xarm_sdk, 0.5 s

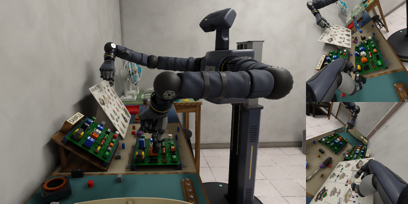R 646 -101 263, 0 0 -100, 18 98 0, 8, tips 15 31 124, 15 63 126, 7 44 74, -10 40 66, -21 39 59. L 493 446 132, 8 2 -100, -16 99 0, 11, tips 15 -28 124, 15 -63 126, 7 -45 63, -10 -43 56, -22 -41 51. Base. Camera 594 1065 401, -15 -97 -21, -99 16 -3
right.set_servo_cartesian([645.8, -101.3, 262.6, -179.9, -0.2, 169.9])
right.set_gripper_position(68)
right.move_thumb(15.4, 30.6, 124.0)
right.move_index(15.2, 62.8, 125.6)
right.move_middle(6.6, 43.9, 73.8)
right.move_ring(-9.7, 40.2, 65.8)
right.move_little(-21.2, 39.3, 59.4)
left.set_servo_cartesian([493.1, 445.9, 132.3, 179.8, 4.6, -171.0])
left.set_gripper_position(99)
left.move_thumb(15.0, -27.9, 124.5)
left.move_index(15.2, -62.8, 125.6)
left.move_middle(6.7, -45.3, 63.1)
left.move_ring(-10.3, -42.9, 56.3)
left.move_little(-21.9, -41.5, 51.3)
base.move(0.0, 0.0, 0.0)

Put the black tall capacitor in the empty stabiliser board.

right.set_servo_cartesian([645.8, -101.5, 262.5, -180.0, -0.2, 169.9])
right.move_thumb(15.2, 30.6, 123.9)
right.move_index(15.1, 62.6, 125.5)
right.move_middle(6.5, 43.7, 74.4)
right.move_ring(-9.8, 40.2, 66.3)
right.move_little(-21.1, 39.3, 59.8)
left.set_servo_cartesian([504.9, 400.7, 132.4, 180.1, 5.9, -192.2])
left.set_gripper_position(0)
left.move_thumb(16.0, -38.0, 122.2)
left.move_index(16.4, -53.6, 122.9)
left.move_middle(6.7, -45.4, 63.0)
left.move_ring(-10.6, -42.5, 55.8)
left.move_little(-21.5, -41.5, 51.4)
